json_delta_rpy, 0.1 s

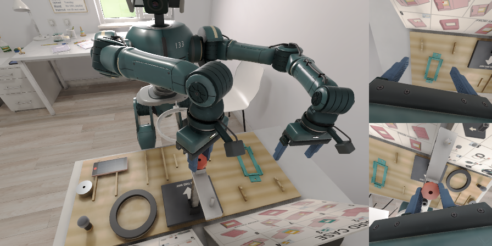R 579 10 307, 0 0 -100, 51 -86 0, 36. L 566 328 223, -1 0 -100, -14 -99 0, 96. Base. Camera 815 -89 659, -72 18 -67, 23 97 1

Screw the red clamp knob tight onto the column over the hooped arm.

{"right": {"rotation": {"roll": -0.1, "pitch": -0.1, "yaw": -11.8}, "grip": 0.00}}
